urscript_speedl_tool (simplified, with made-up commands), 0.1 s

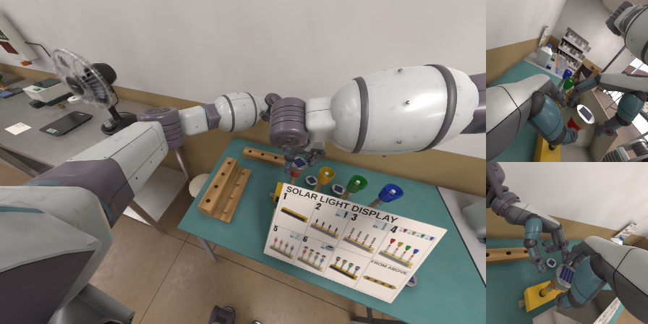R 196 430 366, 1 100 1, 90 -1 43, 74, tips 21 11 153, 33 107 155, 9 104 154. L 206 447 422, -13 44 -89, -99 0 15, 37, tips 22 -19 153, 21 -97 155, 9 -55 93. Base. Camera 691, 0 75 66, 100 0 0

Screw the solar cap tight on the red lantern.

right: speedl(in_tool([0.000, 0.002, -0.099, 0.00, 0.00, 0.00]), a=5)
right: rq_move(95)
right: set_thumb([0.000, 0.000, 0.000])
right: set_index([0.000, 0.000, 0.000])
right: set_middle([0.000, 0.000, 0.000])
left: speedl(in_tool([0.000, 0.000, 0.000, 0.00, 0.00, 0.00]), a=5)
left: rq_move(176)
left: set_thumb([0.000, 0.000, 0.000])
left: set_index([0.000, 0.000, 0.000])
left: set_middle([0.000, 0.000, 0.000])
set_base([0.000, 0.000, 0.00])
